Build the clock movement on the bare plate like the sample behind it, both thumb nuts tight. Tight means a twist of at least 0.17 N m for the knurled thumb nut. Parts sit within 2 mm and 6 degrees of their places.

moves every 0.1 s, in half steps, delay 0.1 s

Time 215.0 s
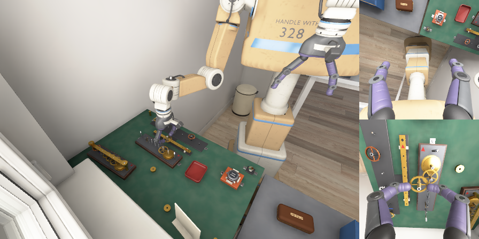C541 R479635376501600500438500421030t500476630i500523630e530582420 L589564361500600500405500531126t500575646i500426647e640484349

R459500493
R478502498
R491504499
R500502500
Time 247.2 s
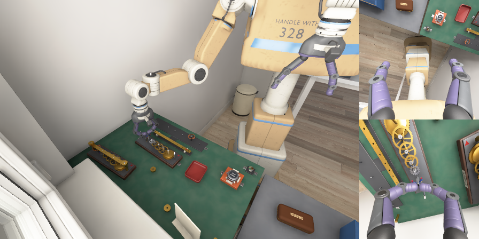C541 R457635385500600500413500451001t500489630i500507631e514576422 L589564361500600500405500531126t500575646i500426647e641484349

R506496502
R504498500
R503502502
R503506502
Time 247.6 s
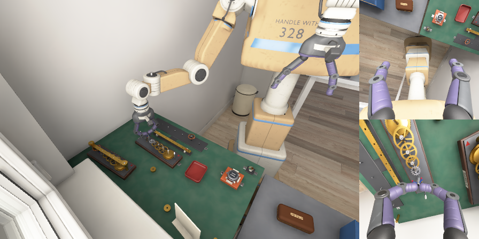C541 R458635385500600500413500451001t500489630i500507631e514576422 L589564361500600500405500531126t500575646i500426647e641484349

R503506502
R503506502
R503506502
R503506502
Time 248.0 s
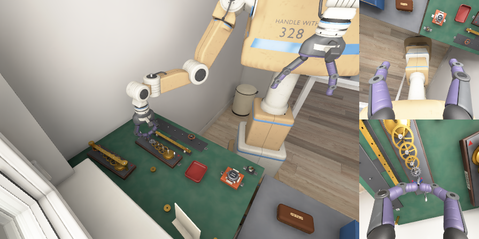C541 R458637385500600500413500451001t500489630i500507631e514576422 L589564361500600500405500531126t500575646i500426647e641484349

R503506502
R503508502
R503508502
R503506502i500494497
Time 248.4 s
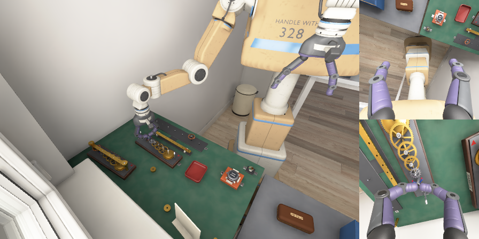C541 R457639385500600500413500451001t500489630i500507631e514576423 L589564361500600500405500531126t500575646i500426647e641484349

R503506502
R503506502
R503506502
R503504502
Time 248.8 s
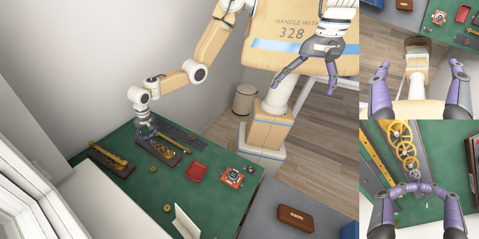C541 R457642385500600500413500451001t500490630i500507631e513576423 L589564361500600500405500531126t500575646i500426647e641484349

R503496502
hold
hold
hold
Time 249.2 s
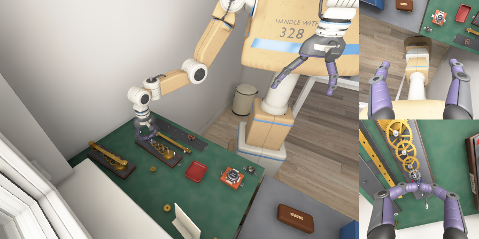C541 R457642385500600500413500451001t500489630i500507631e513576423 L589564361500600500405500531126t500575646i500426647e640484349

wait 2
Rt500502499
Rt500501499i500497498
Rt500499500i500501500
Rt500497500i500503500
Rt500495500i500505500
Rt500489501i500513500
Rt500486501i500517500
